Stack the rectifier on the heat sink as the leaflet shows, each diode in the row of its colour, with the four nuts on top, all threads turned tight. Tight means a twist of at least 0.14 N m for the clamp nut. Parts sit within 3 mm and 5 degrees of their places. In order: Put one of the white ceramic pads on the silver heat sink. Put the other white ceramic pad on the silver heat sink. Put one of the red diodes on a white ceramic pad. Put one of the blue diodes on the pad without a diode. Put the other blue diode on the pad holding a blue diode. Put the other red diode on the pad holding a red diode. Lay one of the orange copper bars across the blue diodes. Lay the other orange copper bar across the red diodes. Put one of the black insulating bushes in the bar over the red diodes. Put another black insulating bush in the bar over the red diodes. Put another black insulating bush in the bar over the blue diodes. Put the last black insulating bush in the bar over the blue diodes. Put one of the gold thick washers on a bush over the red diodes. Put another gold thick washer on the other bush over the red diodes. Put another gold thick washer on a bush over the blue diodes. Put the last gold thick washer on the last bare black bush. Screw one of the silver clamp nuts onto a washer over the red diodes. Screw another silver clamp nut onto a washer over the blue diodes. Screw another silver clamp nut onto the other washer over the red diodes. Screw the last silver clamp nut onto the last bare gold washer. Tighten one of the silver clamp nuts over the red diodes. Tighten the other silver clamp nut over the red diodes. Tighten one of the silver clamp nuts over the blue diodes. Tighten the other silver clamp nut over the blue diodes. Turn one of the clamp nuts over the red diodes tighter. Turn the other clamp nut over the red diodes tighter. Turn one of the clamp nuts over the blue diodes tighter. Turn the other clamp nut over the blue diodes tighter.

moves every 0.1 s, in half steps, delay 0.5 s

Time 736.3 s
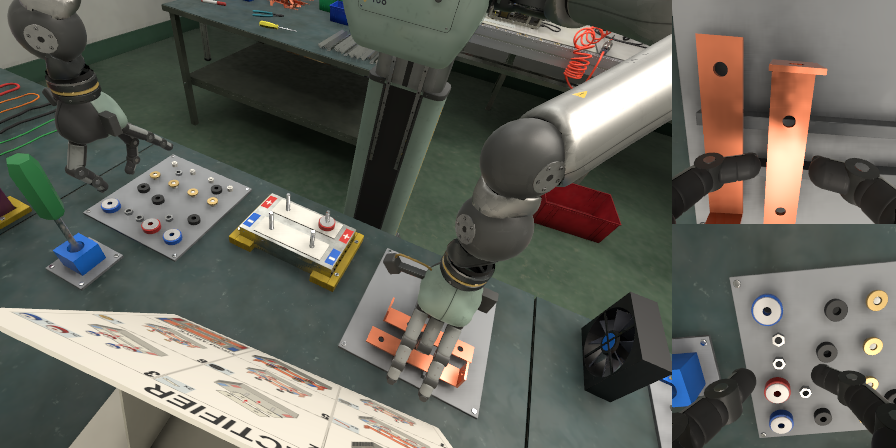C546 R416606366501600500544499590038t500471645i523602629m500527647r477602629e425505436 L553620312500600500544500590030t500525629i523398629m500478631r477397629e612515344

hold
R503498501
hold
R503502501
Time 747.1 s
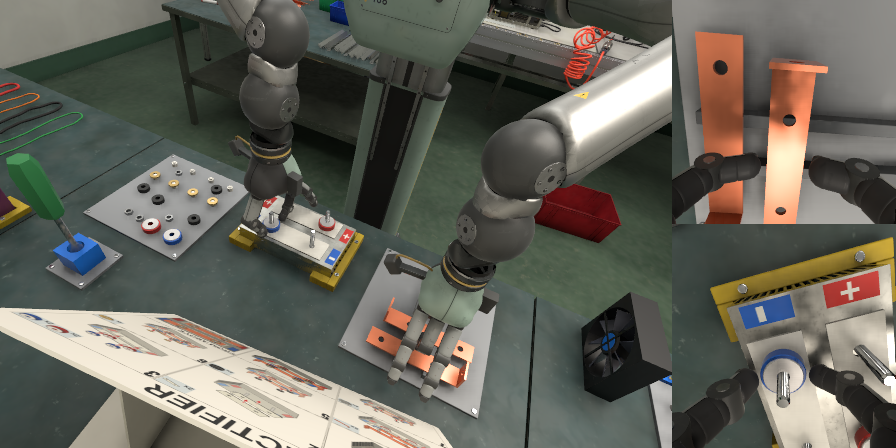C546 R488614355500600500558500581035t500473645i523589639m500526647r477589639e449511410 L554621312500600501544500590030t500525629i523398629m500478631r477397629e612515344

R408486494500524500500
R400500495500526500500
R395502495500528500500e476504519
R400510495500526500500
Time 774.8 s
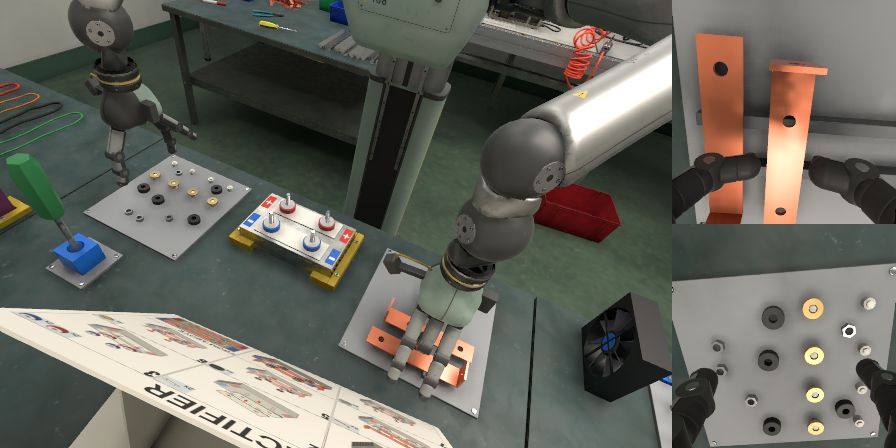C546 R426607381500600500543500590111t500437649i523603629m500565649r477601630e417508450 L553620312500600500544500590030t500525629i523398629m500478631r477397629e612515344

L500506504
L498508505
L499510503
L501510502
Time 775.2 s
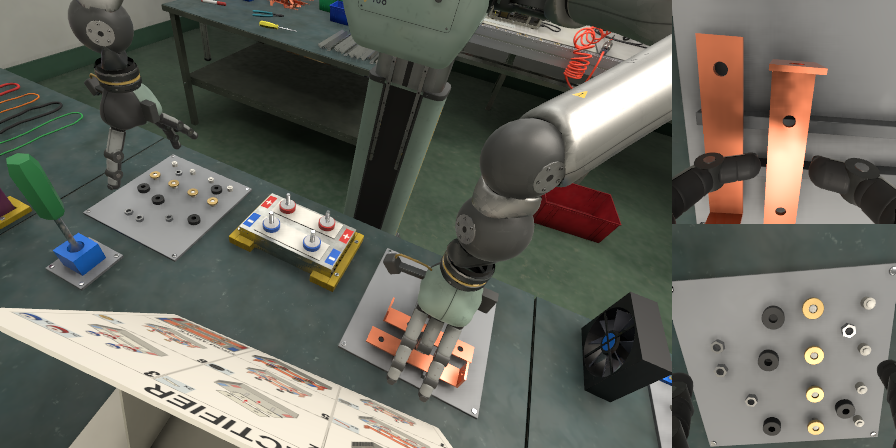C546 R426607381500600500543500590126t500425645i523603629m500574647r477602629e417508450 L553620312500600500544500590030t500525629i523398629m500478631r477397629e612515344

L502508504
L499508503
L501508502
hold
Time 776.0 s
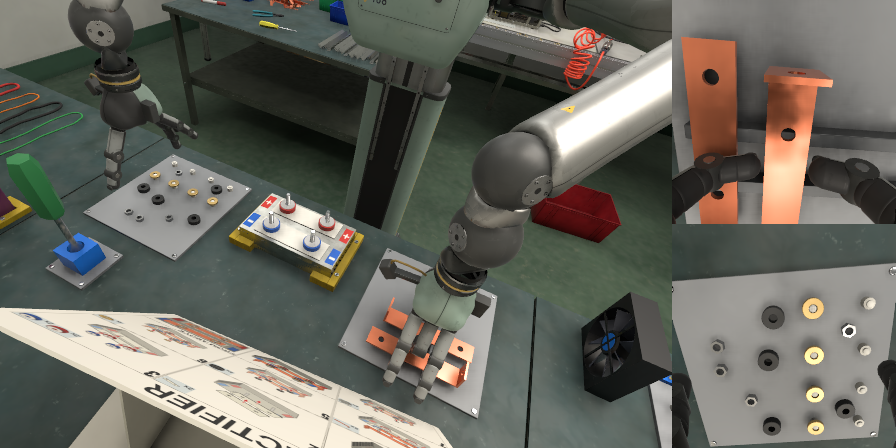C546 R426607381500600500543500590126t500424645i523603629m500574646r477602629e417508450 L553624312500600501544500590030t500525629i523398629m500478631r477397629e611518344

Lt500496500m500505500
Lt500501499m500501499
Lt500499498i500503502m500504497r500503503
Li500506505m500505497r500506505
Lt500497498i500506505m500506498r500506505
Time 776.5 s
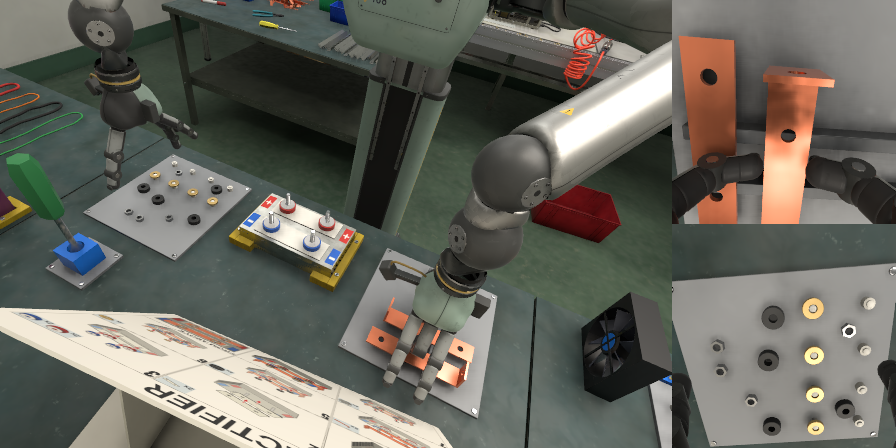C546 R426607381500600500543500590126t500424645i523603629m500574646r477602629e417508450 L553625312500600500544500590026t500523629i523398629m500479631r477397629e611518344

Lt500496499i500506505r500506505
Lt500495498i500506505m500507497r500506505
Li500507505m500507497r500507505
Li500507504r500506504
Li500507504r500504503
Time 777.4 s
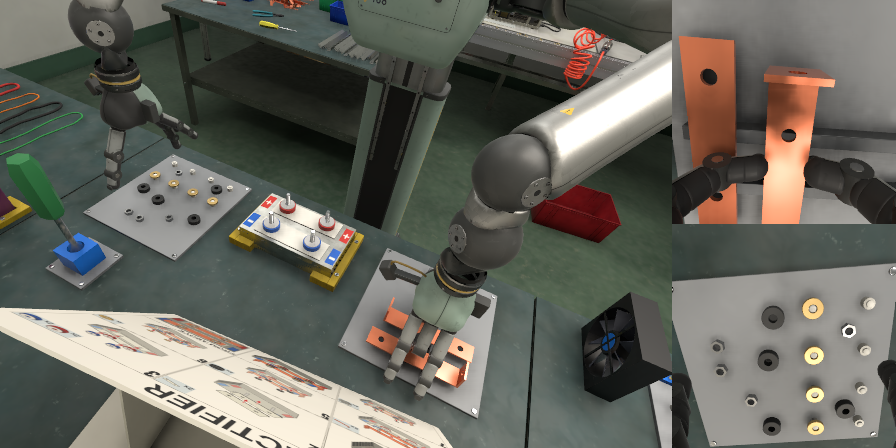C546 R426607381500600500543500590126t500424645i523603629m500574646r477602629e417508450 L553625312500600500544500590022t500522629i523408637m500482630r477407637e611518344

Lr500503501
Rt500501500m500499500
Rt500504500m500496500 L501492502r500503502
Rt500508500m500493500 L501482502r500504502
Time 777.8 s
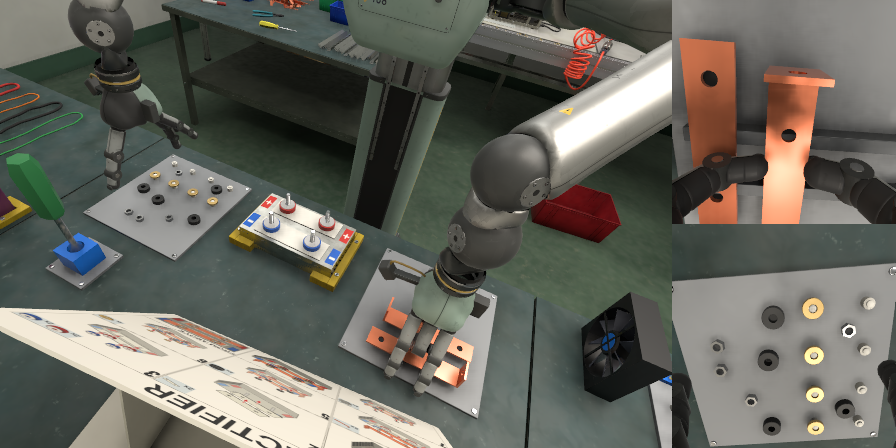C546 R426607381500600500543500590126t500424645i523603629m500574646r477602629e417508450 L553625312500600500544500590022t500522629i523415642m500482630r477412641e611518344

Rt500510500m500490500 L497462503
Rt500510499m500490500 L492442508r500501500
Rt500509499m500489500 L481426517r500501500
Rt500508500m500489500 L465422526r500502501e480458504
Rt500506500m500489500 L447440538e464466502
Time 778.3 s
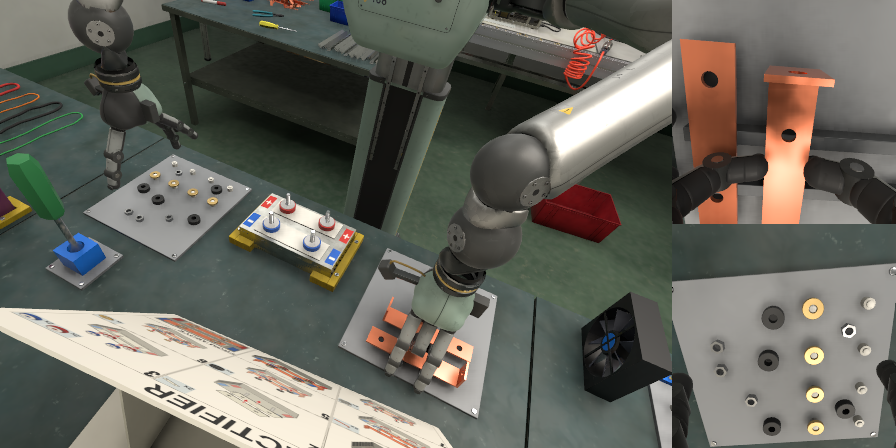C546 R426607381500600500543500590126t500425645i523603629m500572647r477602629e417508450 L553624312500600500544500590022t500522629i523421645m500482630r477417643e611518344

Rt500506500m500489500 L430468550e445484499
Rt500507500m500489497 L423488555e436496499
Rt500508499m500489492 L420496556
Rt500508499m500489488 L420498558
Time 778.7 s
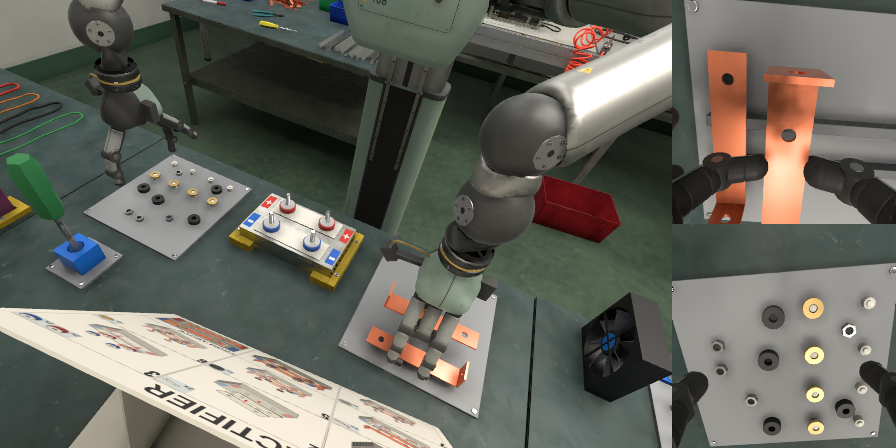C546 R426607381500600500543500590108t500436645i523603629m500561647r477602629e417508450 L551615313500600500544500590022t500522629i523422645m500482630r477420644e612512345

Rt500509499m500490487 L422498557
Rt500509495m500490491 L421498555e426504510
Rt500510492m500490495 L421498555e421504514
Rt500509490m500492499 L419498559e423504518
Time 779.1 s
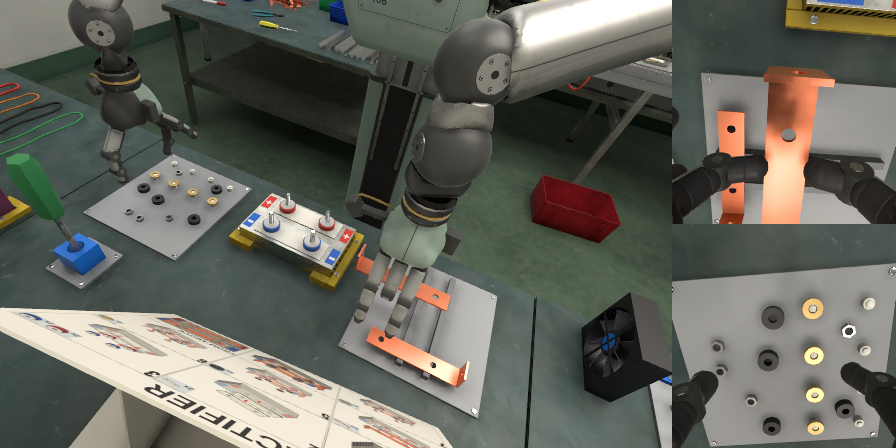C546 R426607381500600500543500590087t500443645i523603629m500548647r477602629e417508450 L538605322500600500544500590022t500522629i523422645m500482630r477422645e603507345

Rt500509488m500496500 L422498557e423506522
Rt500509491m500497500 L429498552e428508524
Rt500509495 L434500548501500502500e432512525
Rt500508498 L452504536e448514520
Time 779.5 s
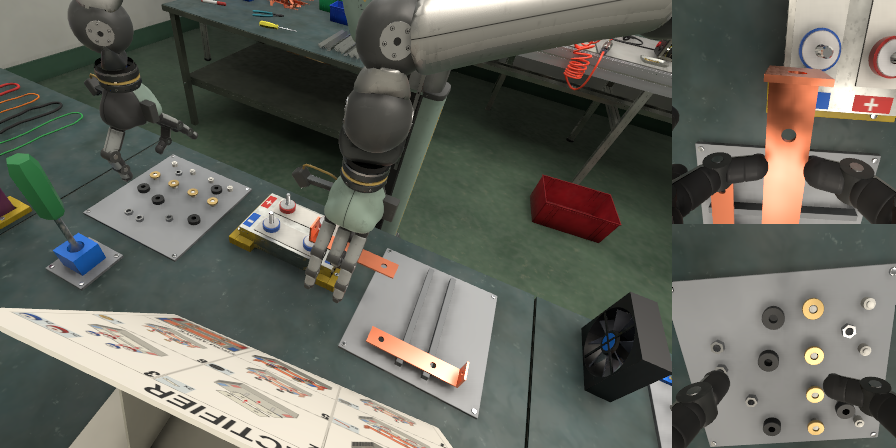C546 R426607381500600500543500590063t500452645i523603629m500533633r477602629e417508450 L520605335500600500544500590022t500522629i523422645m500482630r477422646e588508346

Rt500503501 L469508524e465512515
Rt500503499i500499501m500492497r500498502 L488506512e482508508
Rt500503500i500500499m500499500r500501500 Le491504504
Rm500501501 L503498501
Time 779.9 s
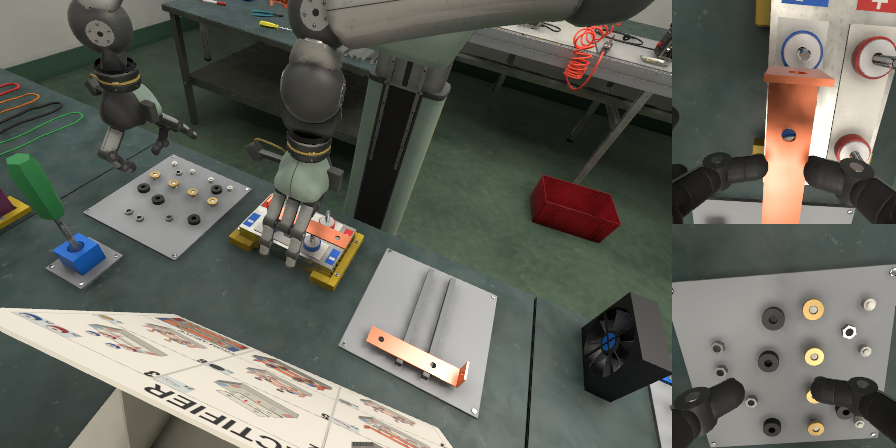C546 R425607381500600500543500590042t500465632i523603629m500525631r477602629e417508450 L502605347500600500544500590022t500522629i523422645m500482630r477422646e570509351

hold
Ri500502498
Ri500502498m500501500
hold
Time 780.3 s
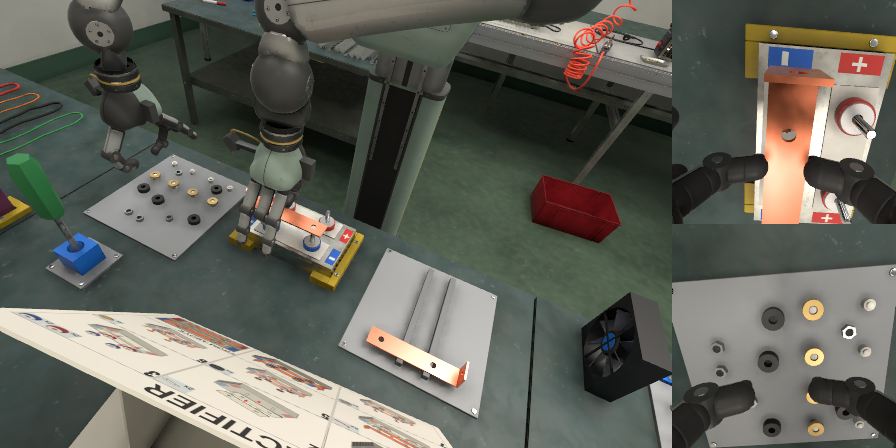C546 R425607381500600500543500590032t500473629i523602629m500522630r477602629e417508449 L492607354500600501544499590022t500522629i523422645m500482630r477422646e563511354

L504496500
Ri500502498
hold
R503498501
Ri500502498
L504498500
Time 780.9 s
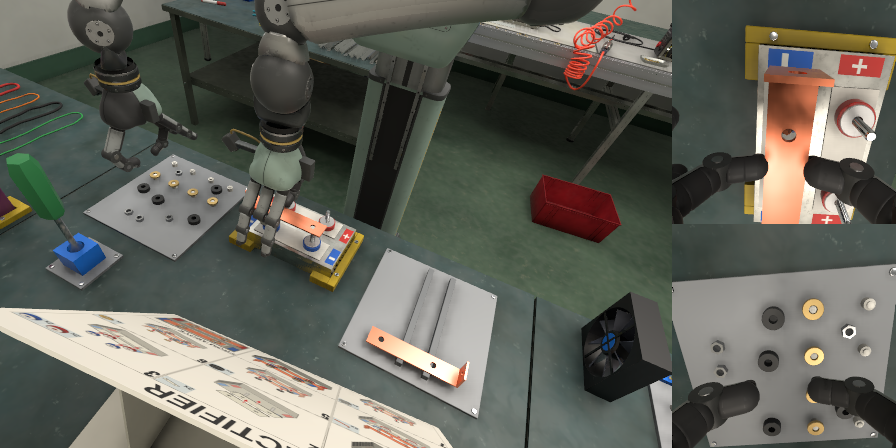C546 R426607381500600500543500590030t500475629i523598633m500523631r477601630e417508449 L492607354500600501544500590022t500522629i523422645m500482630r477422646e563511354

Ri500503497 L504502500
L504506500
Ri500505496 L503510501
L503510501
L503508501
Ri500504496 L503508501
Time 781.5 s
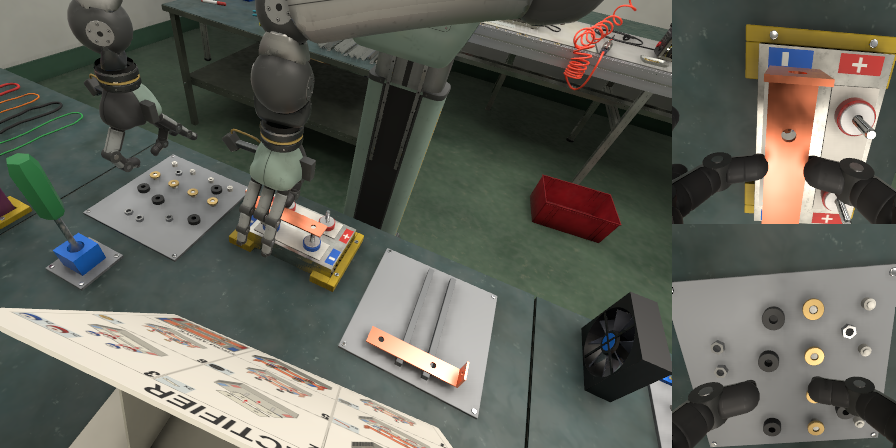C546 R426607381500600500543500590030t500475629i523596635m500523631r477601630e417508449 L492607354500600501544500590022t500522629i523422645m500482630r477422646e563511354

Ri500504496 L503508501
L503508501
Ri500503498 L503508501
L503510501
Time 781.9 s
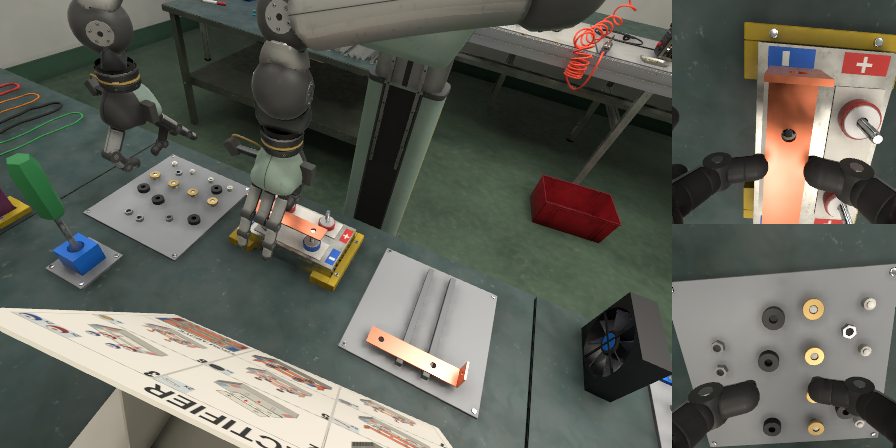C546 R426607381500600500543500590030t500475629i523597634m500523631r477601630e417508449 L493609354500600501544500590022t500522629i523422645m500482630r477422646e563513354

Ri500504496 L504510500
Ri500502498 L504508500
L503508501
L503506501
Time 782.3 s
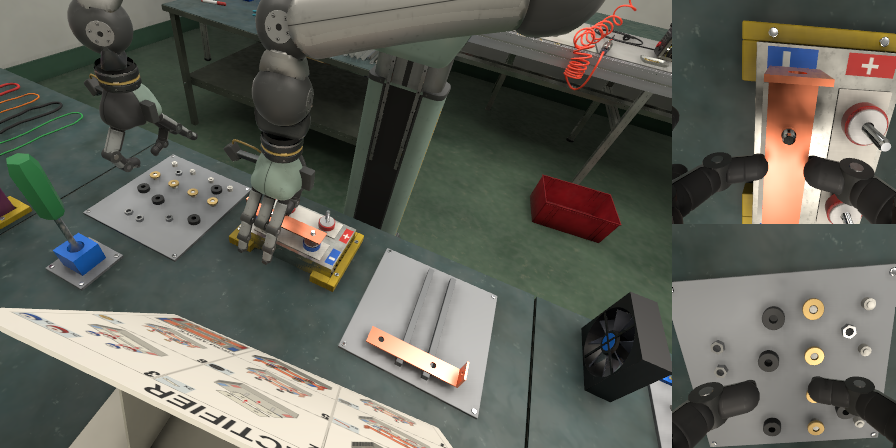C546 R426607381500600500543500590030t500475629i523599633m500523631r477601630e417508449 L492611354500600501544500590022t500522629i523422645m500482630r477422646e563514354

L503502501
hold
hold
Lt500496499m500505498
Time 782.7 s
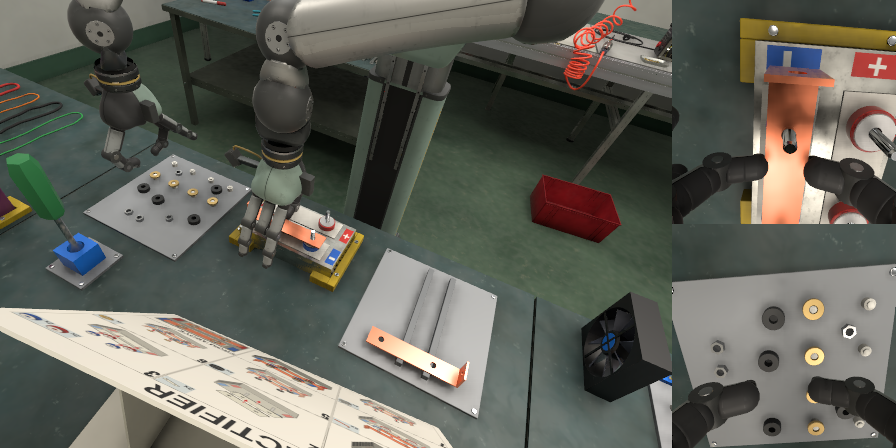C546 R426607381500600500543500590030t500475629i523602630m500523631r477601630e417508449 L493614353500600501544500590022t500522629i523422645m500482630r477422646e563516353

Lt500499500m500502500
Lt500501500m500499500
hold
Lt500502500m500498500
Lt500503500i500490495m500496500r500490495
Lt500502500i500486492r500486492
Li500486492r500486492
Li500487491r500487491
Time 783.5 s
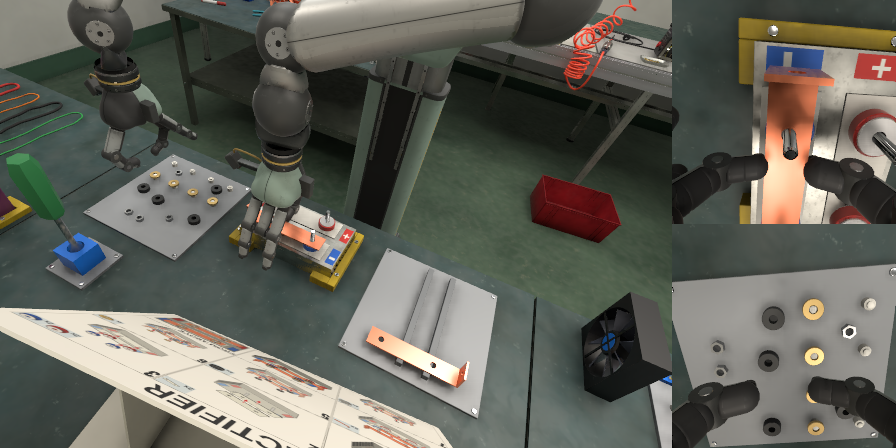C546 R426607381500600500543500590030t500475629i523602629m500523631r477601630e417508449 L492615353500600501544500590023t500522629i523422645m500482630r477422646e562516354

L503492501i500489491r500488491
L503480501i500492493r500491493
L503464503i500495496r500494495
L506452499500502500500i500497498m500499500e503468503
L518448490500516500500
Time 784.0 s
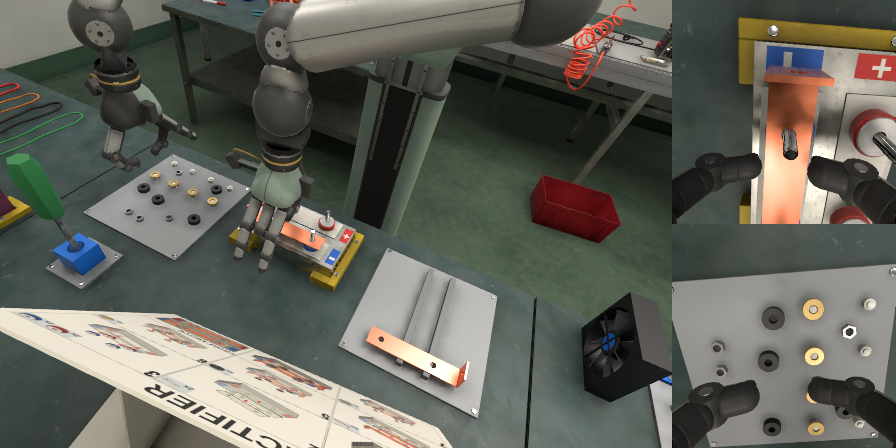C546 R426607381500600500543500590030t500475629i523602629m500523631r477601630e417508449 L492615353500600501544500590028t500524629i523410639m500478631r477411639e562517354

L528456479500534500500r500499499
L538476471500556500500r500498498
L543490464500576500500
L546498461500582500500e528474494
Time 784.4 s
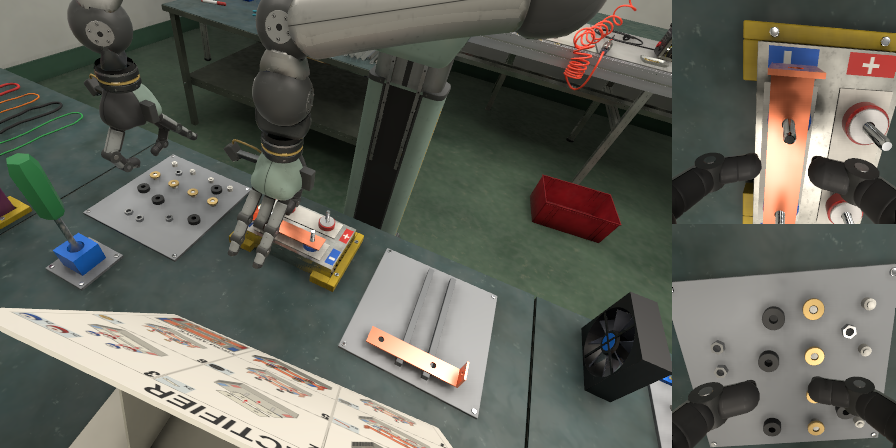C546 R426607381500600500543500590030t500475629i523602629m500523631r477601630e417508449 L493611353499600500544500590029t500525629i523399630m500478631r477398630e563514353

L551498456500584500500
L554498457500584500500
L554500457500584500500
L553498456498584501500e528476499
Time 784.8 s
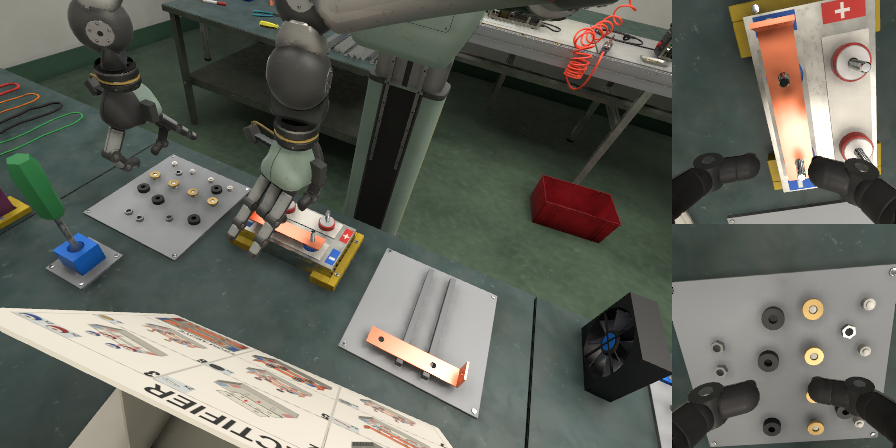C546 R426607381500600500543500590030t500475629i523602629m500523631r477601630e417508449 L499602348500600500570500571030t500525629i523397629m500477631r477399631e569507352

L552500458498582501500e522476501
L551498456498584501500e527486497
L552498458500584500500e531504491
L554500457499584498500e534516488
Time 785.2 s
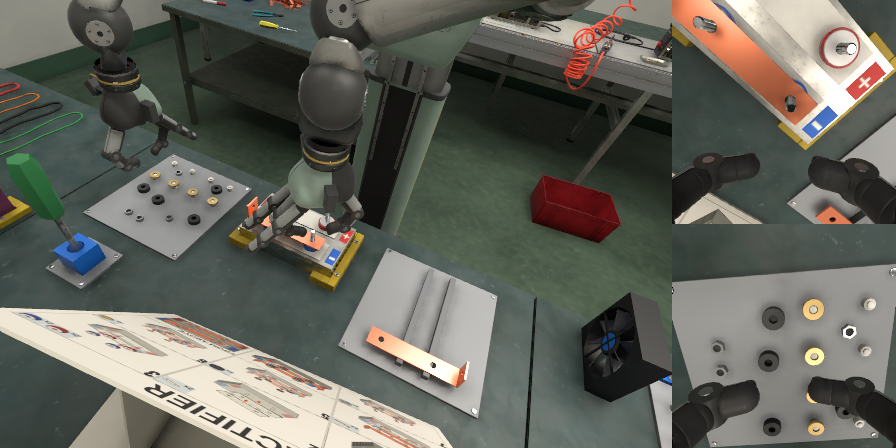C546 R426607381500600500543500590030t500475629i523602629m500523631r477601630e417508449 L509602338500600501599500514030t500525629i523398629m500477631r477399631e576501351

L554502457499582498500e534520488
L551500456500584500500e531514491
L550498459500584500500e532514493
L550498459498582501500e530512494
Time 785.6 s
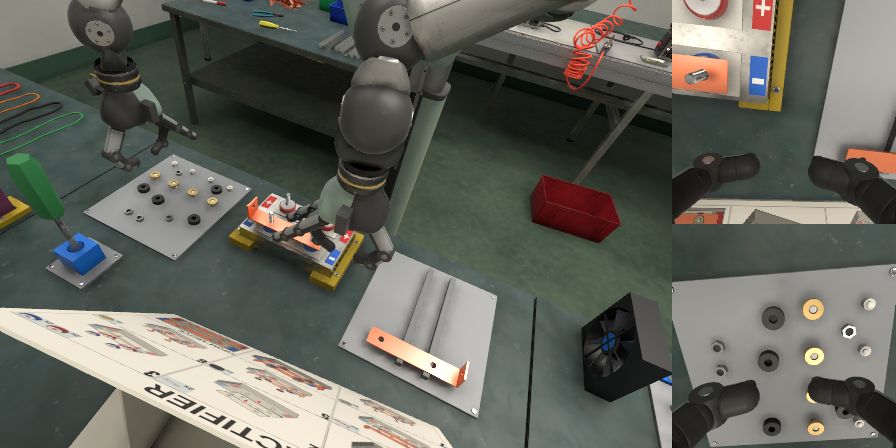C546 R426607381500600500543500590030t500475629i523602629m500523631r477601630e417508449 L520602329500600500588500453030t500525629i523398629m500477631r477399631e584496350

L552500458498582501500e527516493
L548502460499584498500e522514495
L545510463499580498500e517520495
L545526463500562500500e517530493
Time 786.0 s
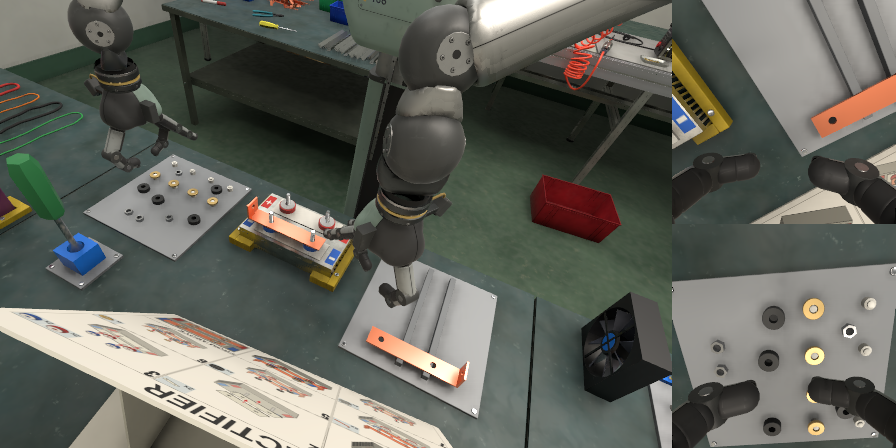C546 R426607381500600500543500590030t500475629i523602629m500523631r477601630e417508449 L532603319501600500542500409030t500525629i523398629m500477631r477399631e593499348

L542544467500540500500e516542491
L535562474e502550490
L525566483498504501500
L515550489
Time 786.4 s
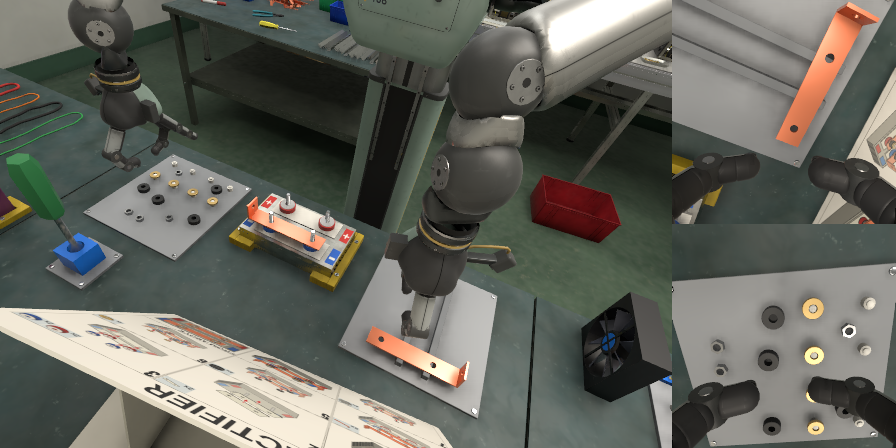C546 R426607381500600500543500590030t500475629i523602629m500523631r477601630e417508450 L542603309500600500481500402030t500525629i523398629m500477631r477399631e600501346

L511530495
L504512498
hold
hold
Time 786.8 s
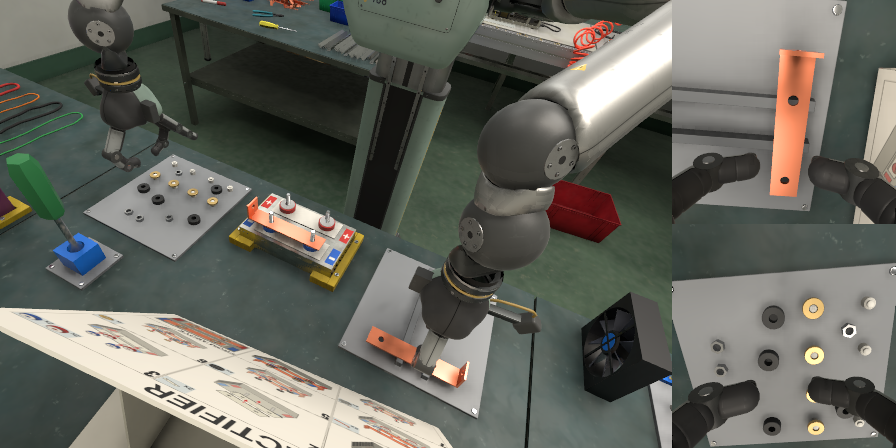C546 R426607381500600500543500590030t500475629i523602629m500523631r477601630e417508450 L550615302500600500457501410030t500525629i523398629m500477631r477399631e604509345

hold
hold
hold
L499498503
